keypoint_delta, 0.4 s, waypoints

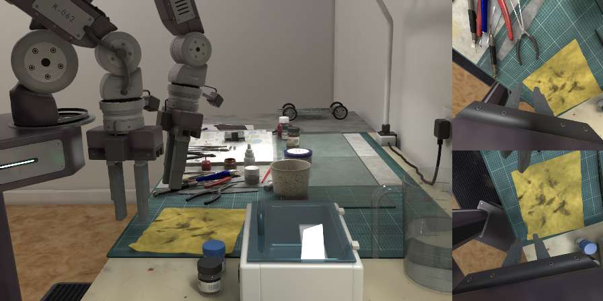R -169 284 720, 0 100 -1, 98 0 -19, 28. L -120 283 881, -19 97 -12, 44 -3 -90, 28. Camera 345, -1 25 97, 100 4 0

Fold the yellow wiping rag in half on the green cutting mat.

R500500500 L483498508506500496489497486
